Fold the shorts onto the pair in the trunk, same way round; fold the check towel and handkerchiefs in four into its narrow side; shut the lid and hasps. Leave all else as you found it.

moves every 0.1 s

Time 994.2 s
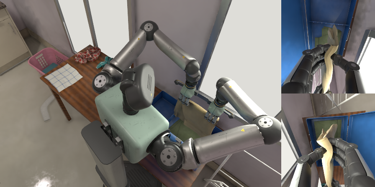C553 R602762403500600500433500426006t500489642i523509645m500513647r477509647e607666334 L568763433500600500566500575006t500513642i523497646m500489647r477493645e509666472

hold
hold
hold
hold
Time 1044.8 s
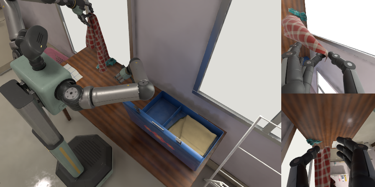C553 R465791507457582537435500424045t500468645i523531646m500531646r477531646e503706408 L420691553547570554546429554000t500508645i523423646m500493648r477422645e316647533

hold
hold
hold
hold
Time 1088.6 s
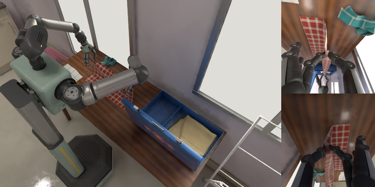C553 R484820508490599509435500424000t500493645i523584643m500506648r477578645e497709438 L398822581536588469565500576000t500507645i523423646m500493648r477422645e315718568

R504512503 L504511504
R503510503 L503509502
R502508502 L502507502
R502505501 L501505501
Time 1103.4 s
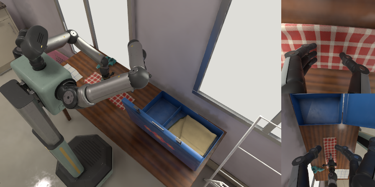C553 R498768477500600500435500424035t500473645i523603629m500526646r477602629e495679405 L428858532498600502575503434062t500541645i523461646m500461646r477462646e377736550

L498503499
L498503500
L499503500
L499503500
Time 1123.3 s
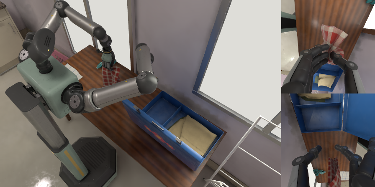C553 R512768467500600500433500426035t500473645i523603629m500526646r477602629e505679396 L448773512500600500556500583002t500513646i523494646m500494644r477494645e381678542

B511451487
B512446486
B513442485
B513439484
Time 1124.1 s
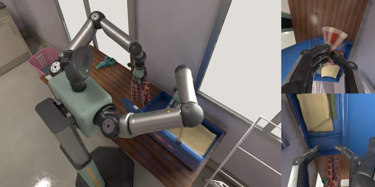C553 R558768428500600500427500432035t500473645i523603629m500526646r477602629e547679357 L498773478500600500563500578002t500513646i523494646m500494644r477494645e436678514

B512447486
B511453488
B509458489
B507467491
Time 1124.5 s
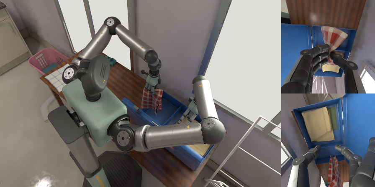C553 R579768408500600500424500435035t500473645i523603629m500526646r477602629e563679340 L521773461500600500566500575002t500513646i523494646m500494644r477494645e458678500

B506475493
B504483496
B502492498
hold
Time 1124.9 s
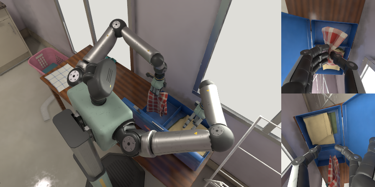C553 R584768403500600500424500436035t500473645i523603629m500526646r477602629e569679333 L527773456500600501567500574002t500513646i523494646m500494644r477494645e466678495

hold
hold
hold
hold
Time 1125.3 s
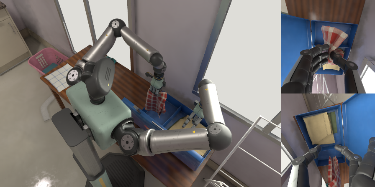C553 R584768403500600500423500436035t500473645i523603629m500526646r477602629e569679333 L526773457500600500567500574002t500513646i523494646m500494644r477494645e467678495

hold
hold
hold
hold
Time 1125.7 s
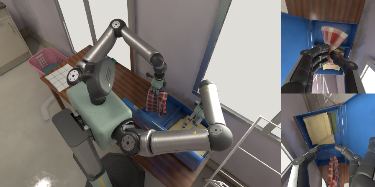C553 R584768403500600500423500436035t500473645i523603629m500526646r477602629e569679333 L526773457500600500567500574002t500513646i523494646m500494644r477494645e467678495

R498499500
hold
hold
hold
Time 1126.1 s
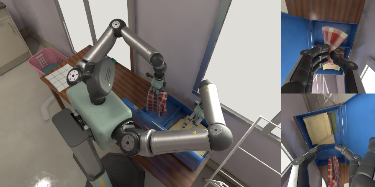C553 R584768403500600500424500436035t500473645i523603629m500526646r477602629e569679333 L526773457500600500567500574002t500513646i523494646m500494644r477494645e467678495

hold
hold
hold
hold
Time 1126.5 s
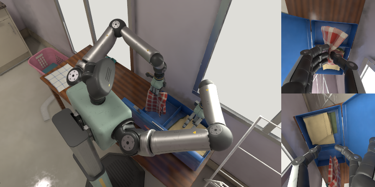C553 R584768403500600500423500436035t500473645i523603629m500526646r477602629e569679333 L526773457500600500567500574002t500513646i523494646m500494644r477494645e467678495

hold
hold
hold
hold
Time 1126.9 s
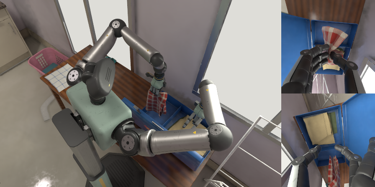C553 R584768403500600500423500436035t500473645i523603629m500526646r477602629e569679333 L526773457500600500567500574002t500513646i523494646m500494644r477494645e467678495

hold
hold
hold
hold
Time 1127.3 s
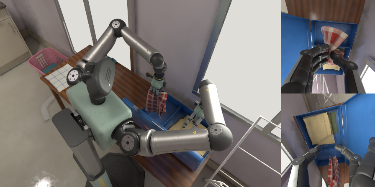C553 R584768403500600500423500436035t500473645i523603629m500526646r477602629e569679333 L526773457500600500567500574002t500513646i523494646m500494644r477494645e467678495

hold
hold
hold
hold
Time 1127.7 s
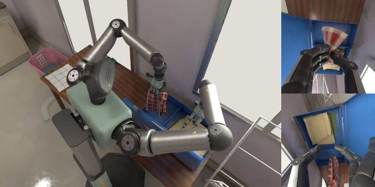C553 R584768403500600500423500436035t500473645i523603629m500526646r477602629e569679333 L526773457500600500567500574002t500513646i523494646m500494644r477494645e467678495

hold
hold
hold
hold
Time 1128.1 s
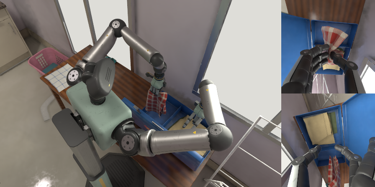C553 R584768403500600500423500436035t500473645i523603629m500526646r477602629e569679333 L526773457500600500567500574002t500513646i523494646m500494644r477494645e467678495

hold
hold
hold
hold
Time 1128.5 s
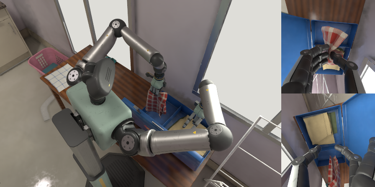C553 R584768403500600500423500436035t500473645i523603629m500526646r477602629e569679333 L526773457500600500567500574002t500513646i523494646m500494644r477494645e467678495

hold
hold
hold
hold
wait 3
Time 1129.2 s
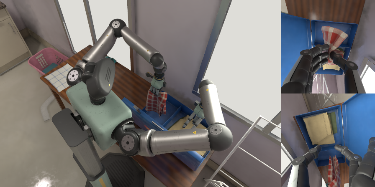C553 R584768403500600500423500436035t500473645i523603629m500526646r477602629e569679333 L526773457500600500567500574002t500513646i523494646m500494644r477494645e467678495

hold
hold
hold
hold
L497501499
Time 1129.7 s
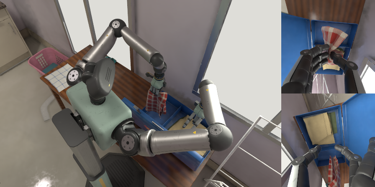C553 R584768403500600500423500436035t500473645i523603629m500526646r477602629e569679333 L526773457500600500567500574002t500513646i523494646m500494644r477494645e467678495

L496503498
L494505497
L493506496
L492509495
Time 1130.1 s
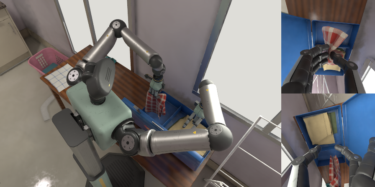C553 R584768403500600500423500436035t500473645i523603629m500526646r477602629e569679333 L525775455500600501567500574002t500513646i523494646m500494644r477494645e467679496

L491511494
L490513494
L489515493
L489517493
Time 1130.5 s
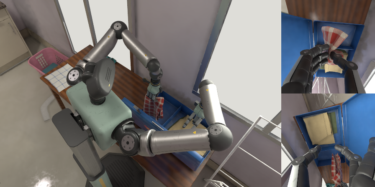C553 R584768403500600500423500436035t500473645i523603629m500526646r477602629e569679333 L521781453500600500567500574002t500513646i523494646m500494644r477494645e468683497

L490517494
L492516494
L492517494499500500500
L493518494
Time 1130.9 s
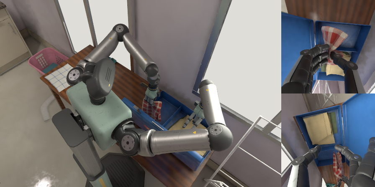C553 R584768403500600500423500436035t500473645i523603629m500526646r477602629e569679333 L518789450500600500567500574002t500513646i523494646m500494644r477494645e470688498

L493518495
L494519495
L494520495e507510498
L496518497
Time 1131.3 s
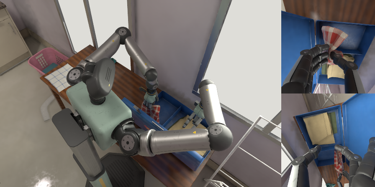C553 R584768403500600500423500436035t500473645i523603629m500526646r477602629e569679333 L516799448500600500567500574002t500513646i523494646m500494644r477494645e473693497

L497516499
L502514504
L507513510
L510511513
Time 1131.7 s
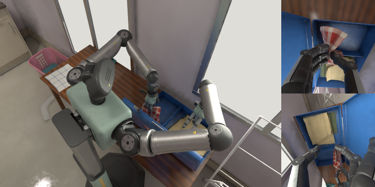C553 R584768403500600500423500436035t500473645i523603629m500526646r477602629e569679333 L518806450500600500567500574002t500513646i523494646m500494644r477494645e474697498

L511510514
L510510514
L510509513
L511508513
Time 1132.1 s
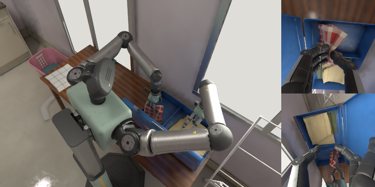C553 R584768403500600500423500436035t500473645i523603629m500526646r477602629e569679333 L523810455499600500567501574002t500513646i523494646m500494644r477494645e475700498

L511509513501500499500
L510510512
L509510512
L509511512
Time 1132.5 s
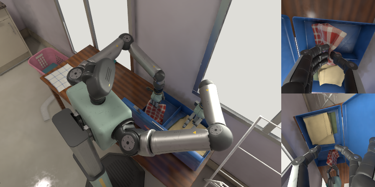C553 R584768403500600500423500436035t500473645i523603629m500526646r477602629e569679333 L528814461500600500567500574002t500513646i523494646m500494644r477494645e476704498

L508512511501500500500
L508513510502500500500
L508513510502500500500
L507514509502500500500
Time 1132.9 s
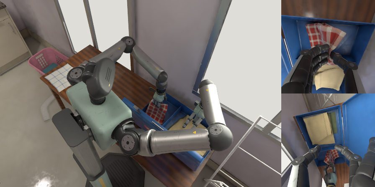C553 R584768403500600500423500436035t500473645i523603629m500526646r477602629e569679333 L533821466499600502568499574002t500513646i523494646m500494644r477494645e479708496

L507515509
L507515509502500500500e509508491
L506515509
L507515509502500500500
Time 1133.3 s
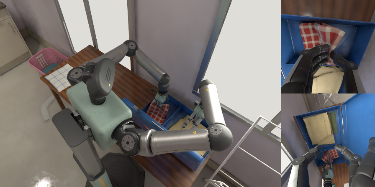C553 R584768403500600500423500436035t500473645i523603629m500526646r477602629e569679333 L536828470499600505568497574002t500513646i523494646m500494644r477494645e482712492

L506515509
L506515508501500499500
L507516509
L506516509501500499500
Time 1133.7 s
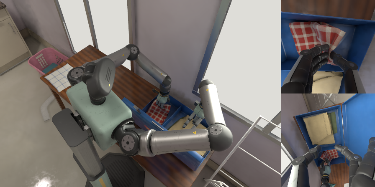C553 R584768403500600500423500436035t500473645i523603629m500526646r477602629e569679333 L540836474499600506568496574002t500513646i523494646m500494644r477494645e484717490

L506515508m500506497
L506516507501500499500
L506515508
L505516508501500499500e501522495
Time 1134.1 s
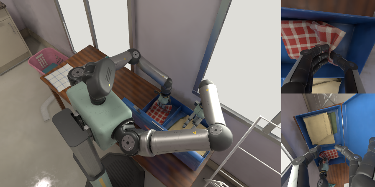C553 R584768403500600500423500436035t500473645i523603629m500526646r477602629e569679333 L543843478500600507568495574001t500513646i523494646m500494644r477494645e486723487

L505516508502500498500
L505516508
L506515508
L504515507501500499500
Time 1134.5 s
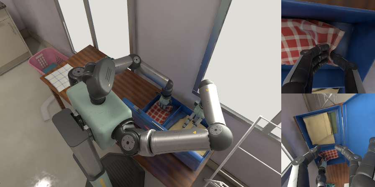C553 R584768403500600500424500436035t500473645i523603629m500526646r477602629e569679333 L546850481501600509567493573001t500513646i523494646m500494644r477494645e487731484

L504512506e500519493
L503510504
L501508504
L501505503501500499500
